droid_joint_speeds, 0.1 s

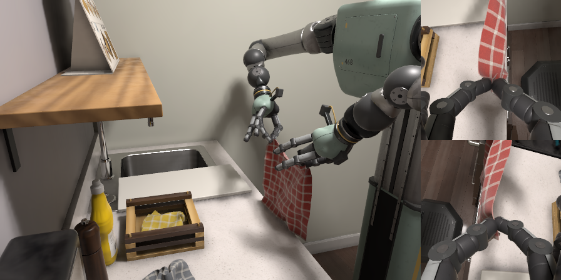R joints 61 68 -76 138 -47 -1 136, 361 -79 1149, 6 69 -72, 95 17 25, 0, tips 0 -1 143, 23 77 145, 0 10 149, -23 84 143. L joints 52 77 -69 142 -44 -4 138, 361 120 1147, 16 -67 -73, -97 2 -24, 0, tips 0 10 144, 23 -78 145, 0 -6 146, -23 -79 145. Torso joints 940. Base. Camera 774 753 1465, -23 -91 -33, -97 25 -1

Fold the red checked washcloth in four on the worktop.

[-0.16, 0.00, -0.08, -0.05, 0.12, -0.11, -0.19, 1.00, 0.000, 0.000, 0.000, 0.000, 0.000, 0.000, 0.000, 0.000, 0.000, 0.000, 0.000, 0.000, -0.17, -0.04, -0.11, -0.07, 0.11, -0.11, -0.17, 1.00, 0.000, 0.000, 0.000, 0.000, 0.000, 0.000, 0.000, 0.000, 0.000, 0.000, 0.000, 0.000, 0.000, 0.000, 0.000, 0.00]
